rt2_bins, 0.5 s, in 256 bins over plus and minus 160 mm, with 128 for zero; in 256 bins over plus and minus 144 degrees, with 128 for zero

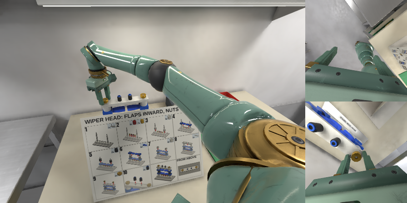R 614 -310 208, 0 1 -100, -33 95 1, 38. L 425 304 401, 0 0 -100, 0 -100 0, 110. Base. Head -49 35. Camera 106 -66 568, 54 -61 -58, -75 -66 0

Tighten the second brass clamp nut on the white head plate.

0 128 128 127 128 128 182 167 128 128 128 128 128 128 0 128 128 128 128 128
